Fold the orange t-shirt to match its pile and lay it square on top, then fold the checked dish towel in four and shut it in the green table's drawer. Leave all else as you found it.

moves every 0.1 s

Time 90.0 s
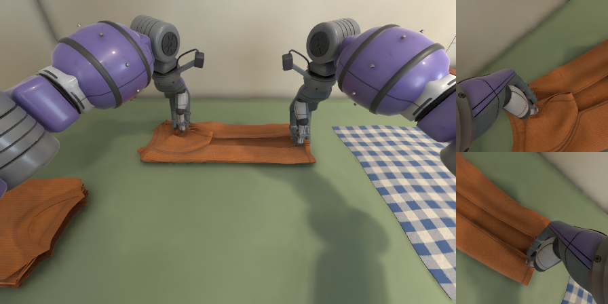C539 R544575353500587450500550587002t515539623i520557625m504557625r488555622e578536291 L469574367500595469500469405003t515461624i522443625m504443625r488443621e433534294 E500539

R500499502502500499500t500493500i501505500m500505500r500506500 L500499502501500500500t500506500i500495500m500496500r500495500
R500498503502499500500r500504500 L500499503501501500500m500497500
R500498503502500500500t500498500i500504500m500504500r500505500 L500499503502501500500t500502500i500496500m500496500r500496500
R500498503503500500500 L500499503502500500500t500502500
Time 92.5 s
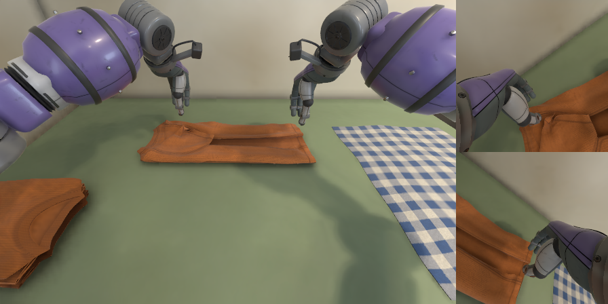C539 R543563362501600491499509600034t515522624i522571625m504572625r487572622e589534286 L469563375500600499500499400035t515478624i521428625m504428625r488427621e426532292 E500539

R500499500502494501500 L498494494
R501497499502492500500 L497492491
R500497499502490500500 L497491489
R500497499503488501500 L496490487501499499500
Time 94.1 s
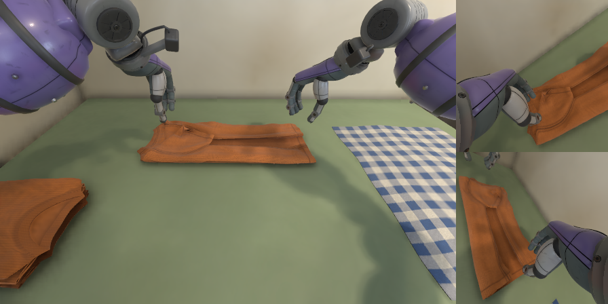C539 R545561361500600500435500576034t515522624i522571625m504572625r487572622e594537282 L465554350501600500499500400035t515478624i521428625m504428625r488427621e408532283 E500539

R502502498500487500500 L499500480500502500500
R502502498500487500500 L498501479500502500500
R502502499500487500500 L498500479499502500500
R502503499500487500500 L499500478499503500500
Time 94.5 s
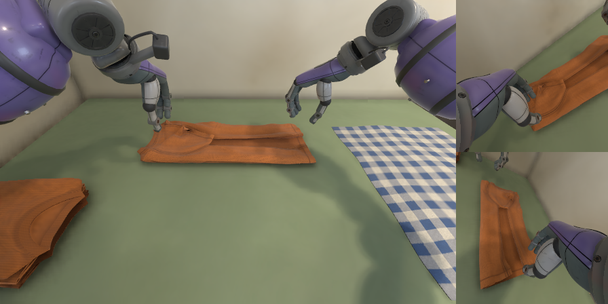C539 R545562361500600500422499562034t515522624i522571625m504572625r487572622e593537283 L464554342501600500496500400035t515478624i521428625m504428625r488427621e403532279 E500539

R502503499500487500500 L499500480500503500500
R501503498499488500500 L499500481500503500500
R501502499499490500500 L500500484
R501502499500493500500 L500500487499502500500
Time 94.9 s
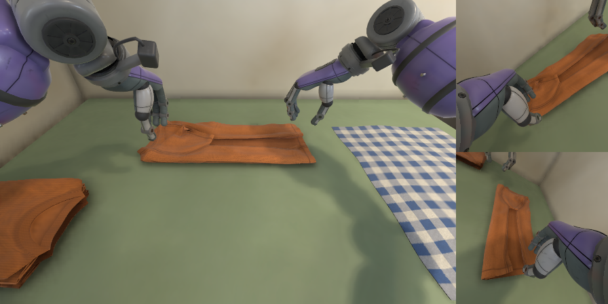C539 R546563360499600500413500549034t515522624i522571625m504572625r487572622e591538285 L464554334501600501493501400035t515478624i521428625m504428625r488427621e400533276 E500539

R501502499500496500500 L500500492
hold
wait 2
R501500500
R502500500 B500500501
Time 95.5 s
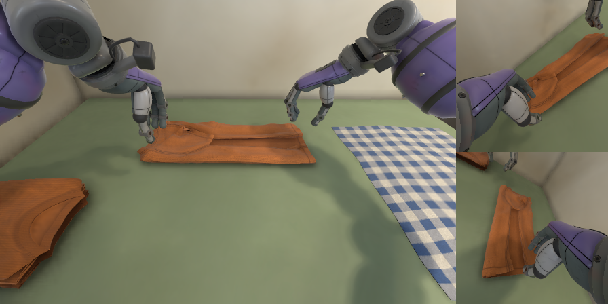C539 R546563360499600499412500547034t515522624i522571625m504572625r487572622e590538285 L464554333500600500492500400035t515478624i521428625m504428625r488427621e399533275 E500539

R503500499 B500500503
R505500498500501500500 B500499505
R506500497 B501499506
R508500497500502500500 B501499507
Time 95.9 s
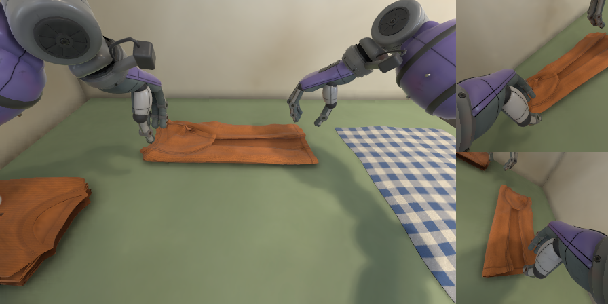C539 R548563359500600500412500548034t515522624i522571625m504572625r487572622e592538284 L464554333500600500492500400035t515478624i521428625m504428625r488427621e399533276 E500539

R509500496 B501499509
R510499496500502500500 B501498510
R511499495500502500500 B501498512
R514500494500503500500 B501498513
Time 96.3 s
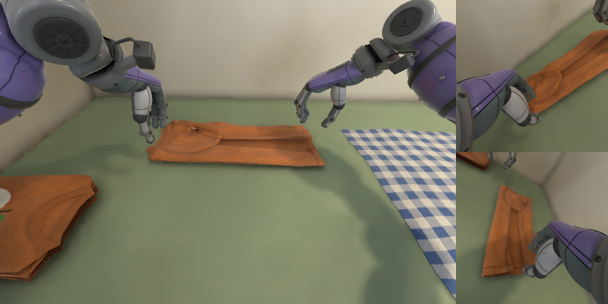C539 R552563357500600500414500551034t515522624i522571625m504572625r487572622e595538282 L464554333501600500492500400035t515478624i521428625m504428625r488427621e399533275 E500539

R514501493500503500500 B501498514
R515500492500503500500 B501498515
R516500492500503500500e514498488 B501497517
R518500491500504500500 B502497518
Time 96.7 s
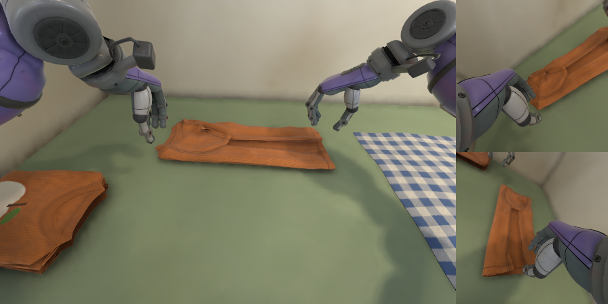C539 R558563354500600500416500554034t515522624i522571625m504572625r487572622e600539277 L464554333501600500492500400035t515478624i521428625m504428625r488427621e399533275 E500539

R519500490500504500500 B502497519
R519500490500504500500 B502497520
R519500489500504500500 B502497521
R520500488500504500500 B502497522
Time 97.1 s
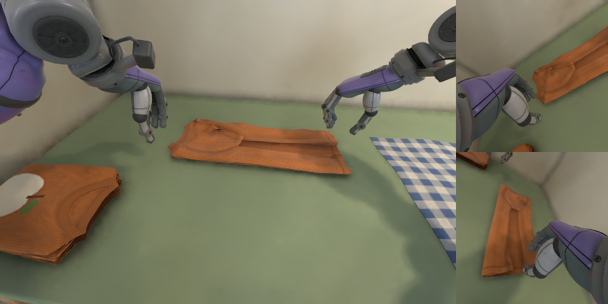C539 R566563350500600500419500559034t515522624i522571625m504572625r487572622e606539271 L464554333501600500492500400035t515478624i521428625m504428625r488427621e399533275 E500539

R521501487499504500500 B502497522
R521500486499505500500 B502497524
R522500486500505500500 B502496524
R522500485500505500500 B502496525
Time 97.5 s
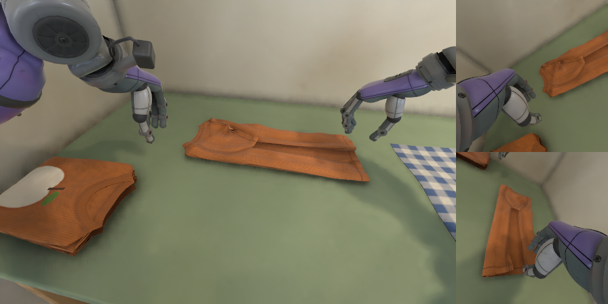C539 R575563345500600500424500564034t515522624i522571625m504572625r487572622e612539264 L464554333501600500492500400035t515478624i521428625m504428625r488427621e399533275 E500539

R523500484500505500500 B502496525
R523500483500505500500 B502497526
R522499483500505500500 B502496526
R521500483499505500500 B502496526
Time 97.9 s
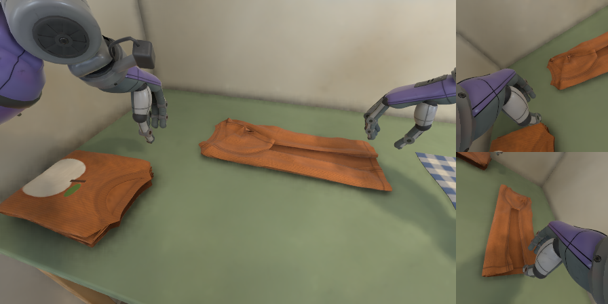C539 R585563338500600500429500570034t515522624i522571625m504572625r487572622e618538255 L464554333501600500492500400035t515478624i521428625m504428625r488427621e399533275 E500539

R522501482499505500500 B502496526
R522500481500505500500 B503496526
R520500481500505500500 B503496525
R520500482500505500500 B502496525
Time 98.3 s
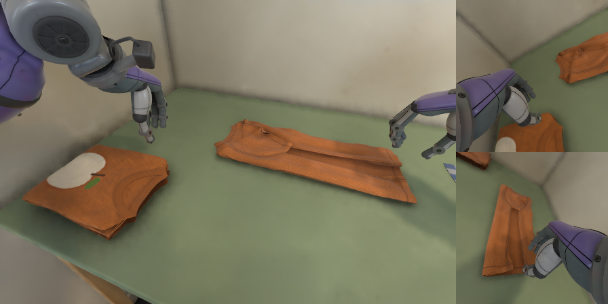C539 R593563330500600500434500575034t515522624i522571625m504572625r487572622e622536245 L464554333501600500492500400035t515478624i521428625m504428625r488427621e399533275 E500539

R520500481500505500500 B502497526
R520499480500505500500 B502497526
R519500480500505500500 B502496525
R517500482499505500500 B502496524
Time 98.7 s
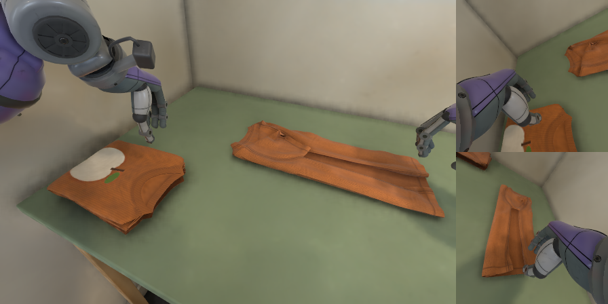C539 R601563322500600500439500579034t515522624i522571625m504572625r487572622e626533234 L464554333501600500492500400035t515478624i521428625m504428625r488427621e399533275 E500539

R518500481500505500500 B502496524
R516500481500504500500 B502497523
R515500481500504500500 B502497522
R515500482500504500500 B502497521
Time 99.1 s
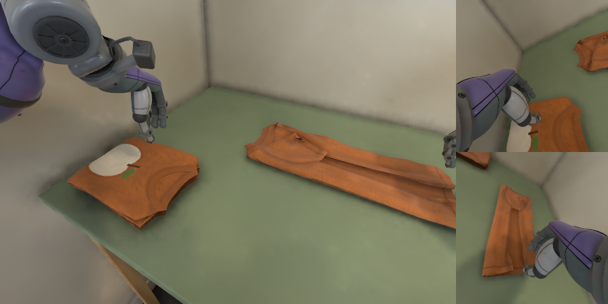C539 R608563315500600500445500583034t515522624i522571625m504572625r487572622e627529224 L464554333501600500492500400035t515478624i521428625m504428625r488427621e399533275 E500539

R514501483500504500500 B502497521
R513501484499504500500 B502497519
R511500484500504500500e499495482 B502497518
R511500484500504500500 Le500497500 B501497518
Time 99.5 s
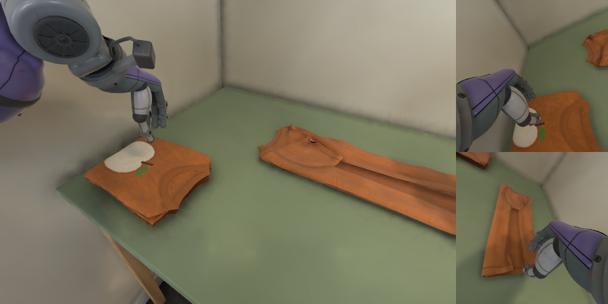C539 R614563308500600500450500586034t515522624i522571625m504572625r487572622e627525215 L464554333501600500492500400035t515478624i521428625m504428625r488427621e399533275 E500539

R510499486500503501500 B501498516
R509499487500503500500 B501498515
R508500488500503500500 B501498513
R507501489 B501498513
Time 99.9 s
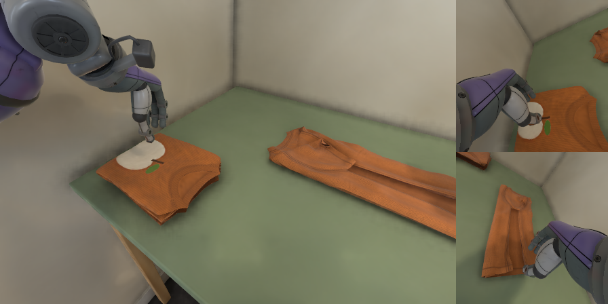C539 R618563302500600500454500589034t515522624i522571625m504572625r487572622e626522209 L464554333501600500492500400035t515478624i521428625m504428625r488427621e399532275 E500539

R507500490500502500500 B501498511
R506499492500502500500 B501499509
R504500493 B501499508
R503500494500501500500 B501499507
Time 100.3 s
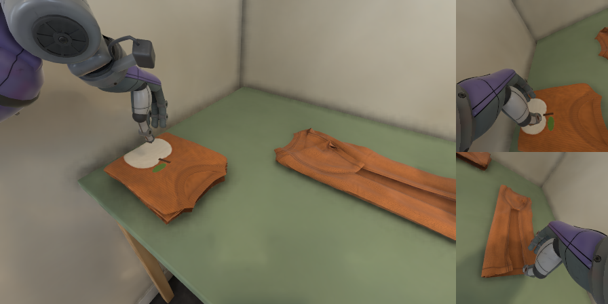C539 R620563299500600500456500590034t515522624i522571625m504572625r487572622e625521205 L464554333501600500492500400035t515478624i521428625m504428625r488427621e399532275 E500539

R503500495 B500499505
B500499503
R501500498500501500500
hold
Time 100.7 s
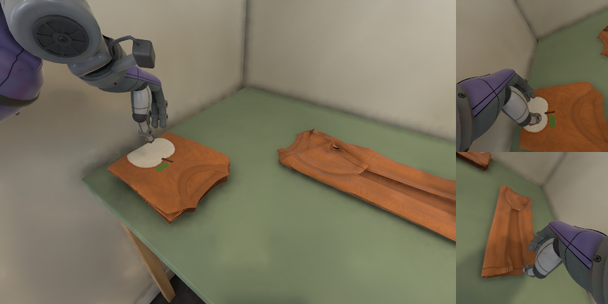C539 R621563297500600500457500590034t515522624i522571625m504572625r487572622e625520204 L464554333501600500492500400035t515478624i521428625m504428625r488427621e399532275 E500539

hold
hold
E494500
E472501
E439502
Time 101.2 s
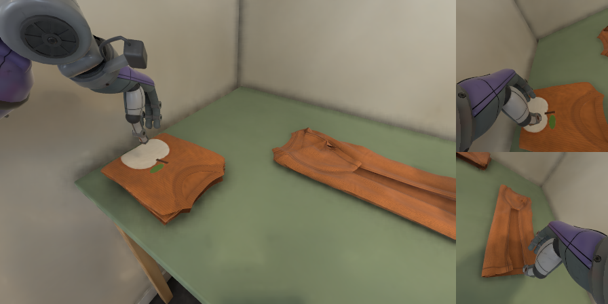C540 R617563303500600500453500588034t515522624i522571625m504572625r487572622e626520210 L459554331500600500497500400035t515478624i521428625m504428625r488427621e396532270 E497539

E405503
E382503
E375503
E386503
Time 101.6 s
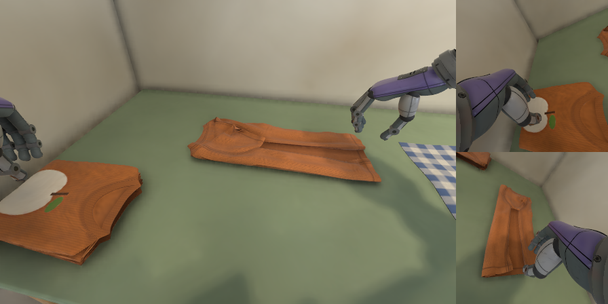C540 R570562348500600500418500557034t515522624i522571625m504572625r487572622e620520269 L417553301500600500542500409035t515478624i521428625m504428625r488427621e388532219 E470540

E416502
hold
hold
hold
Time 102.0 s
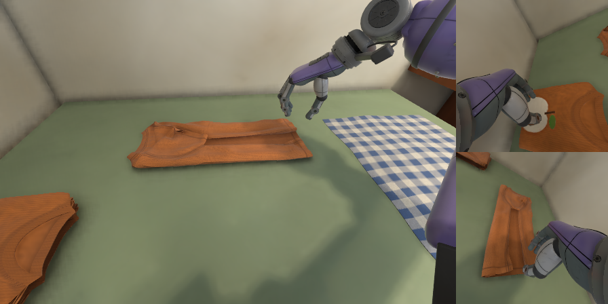C541 R542562360500600500407500538034t515522624i522571625m504572625r487572622e608520294 L403553281500600500561500421035t515478624i521428625m504428625r488427621e393532194 E458540

hold
hold
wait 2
R500500500500498500500 L501500496
R501500500500495500500 L502500491500501500500
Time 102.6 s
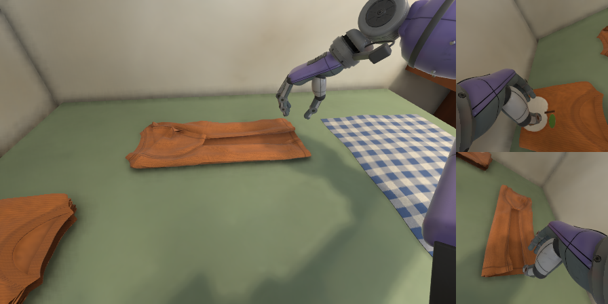C541 R541562360500600500407500535034t515522624i522571625m504572625r487572622e607520295 L402553279500600500561500421035t515478624i521428625m504428625r488427621e393532193 E457540

R501502500500492500500 L502500485
R501503500500490500500 L503500481500501500500
R501505501500488500500 L504500478500502500500
R501506501500488500500 L505500476
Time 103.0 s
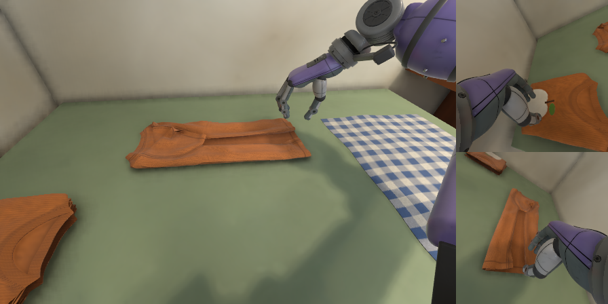C541 R542564361499600500402499521034t515522624i522571625m504572625r487572622e606521297 L404553271500600501559500420035t515478624i521428625m504428625r488427621e393532186 E457540

R501508500500488500500 L504500475499501500500
R501509500500488499500i499501500 L505500474499501500500
R501510500500489499500i499500500 L505500474
R501510500500490500500 L505500475500501500500
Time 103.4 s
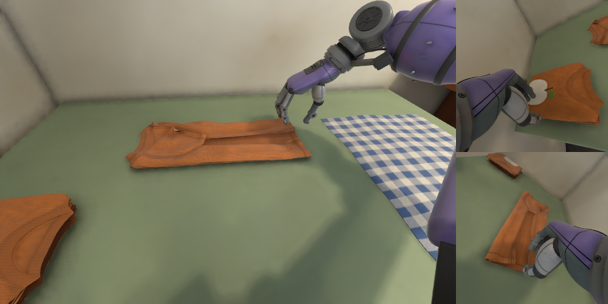C541 R542567361500600500400500506034t515522624i521572625m504572625r487572622e604523300 L406553262500600500559500419035t515478624i521428625m504428625r488427621e394532176 E457540

R501511500500491500500 L504500475
R501513500500491500500i500501500 L504501475
R501515500500492500500t500504500i500499500m500499500 L504500476
R501515500500494500500t500501500i501500500 L504500479
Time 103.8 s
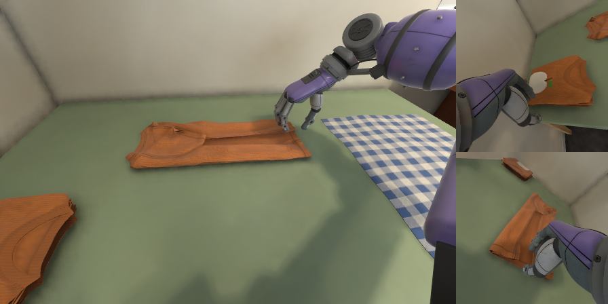C541 R543573361500600500400500493032t515524624i521571625m504571625r487572622e603525302 L408553251500600500558500419035t515478624i521428625m504428625r488427621e396532165 E457540

R501513500500496500500t500503500i500498500 L503500483
R500509500500497500500t500498500i500500501 L502500488
R500505500 L501500494
hold
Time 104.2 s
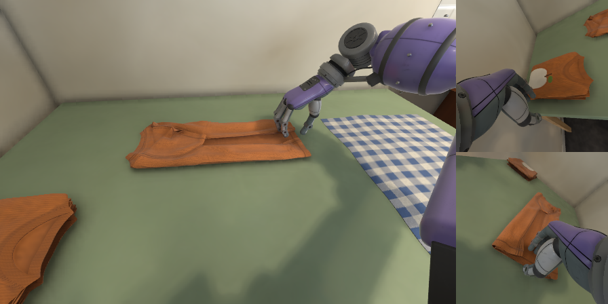C541 R543576361500600500401500489033t515523624i521571626m504571625r487572622e602525303 L409553246500600500558500419035t515478624i521428625m504428625r488427621e398531159 E457540

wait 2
R500501500i500500499
R500504500
R500507500
R499508500
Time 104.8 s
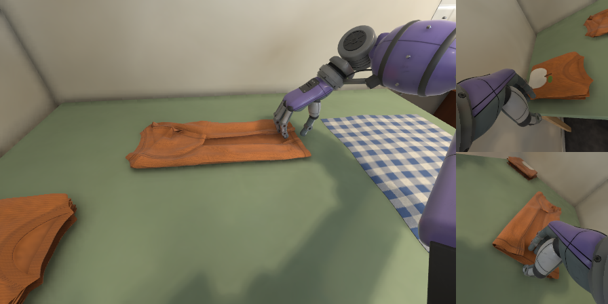C541 R543578361500600500401500489033t515522624i521571625m504571625r487572622e602525303 L409553246500600500558500419035t515478624i521428625m504428625r488427621e398531159 E457540

R499507500
R500505500
hold
Ri500501501r500499500
